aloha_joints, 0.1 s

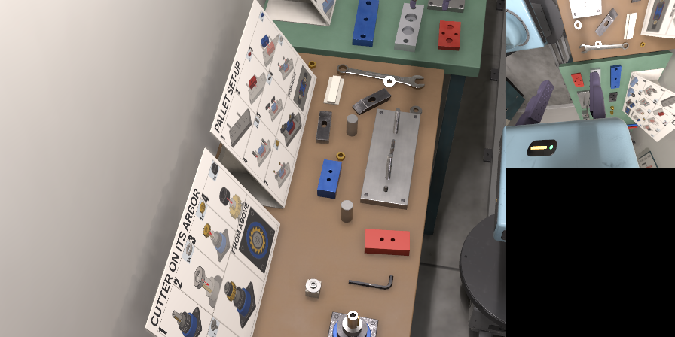R joints 8 4 -3 80 -32 115 36, 452 -50 339, 6 10 -99, 99 10 7, 60. Torso joints 445. Base. Camera 419 1350 1617, 19 -56 -81, -97 -22 -7
[0.133, 0.076, -0.050, 1.390, -0.555, 2.008, 0.632, 0.83, 0.445, 0.000, 0.000, 0.000]

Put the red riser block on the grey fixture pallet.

[0.069, 0.060, 0.007, 1.472, -0.514, 1.930, 0.626, 0.83, 0.445, 0.000, 0.000, 0.000]
